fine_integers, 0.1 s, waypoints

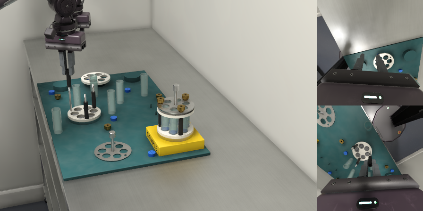R 369 16 166, 0 -1 -100, -86 51 0, 11. L 449 332 131, 0 -1 -100, 94 -34 0, 35. Base. Camera 173 -1420 748, 29 85 -44, 95 -32 0
36910,1605,16619,15479,-27283,89,1133,44935,33166,13128,25693,17993,-63,3478,0,0,0

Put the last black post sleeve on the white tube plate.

36918,1651,16363,15461,-27307,110,756,44968,33196,13122,25675,18070,-39,3478,-26,43,1
